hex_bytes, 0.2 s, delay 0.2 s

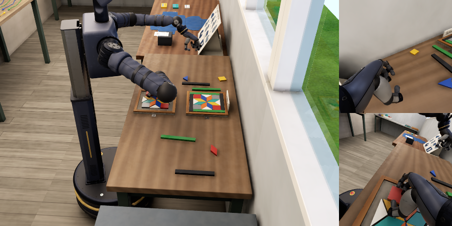R -119 1066 1691, -33 94 7, 12 -3 99, 25, tips 16 20 107, 16 73 108, 6 45 62, -10 42 56, -22 42 51. L 156 983 2083, 2 94 -34, -100 4 5, 19, tips 17 -23 106, 17 -70 108, 6 -44 74, -10 -40 66, -22 -39 59. Base. Camera 1095, 0 58 81, 100 0 0

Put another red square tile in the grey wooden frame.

81680080A80A8097F0E6F800800800800800800800800800800800800800800800800800800800800800CBC800800800800800800800800800800800800800800800800800800
